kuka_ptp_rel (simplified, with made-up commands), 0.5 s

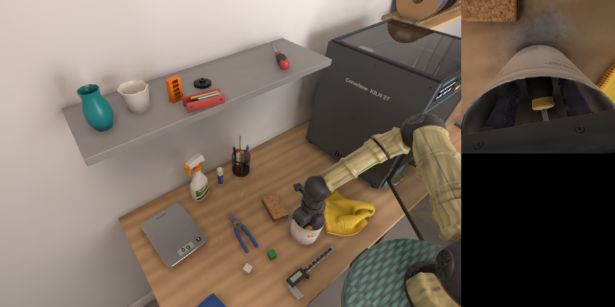R joints 56 89 47 117 -112 53 -111, 423 -99 39, 0 -1 -100, -2 -100 1, 49. Torso joints 926. Camera 153 411 916, 59 -41 -70, -58 -81 -1

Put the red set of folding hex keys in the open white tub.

PTP_REL {A1 0.59, A2 0.33, A3 0.42, A4 0.09, A5 -0.15, A6 0.57, A7 -0.27}
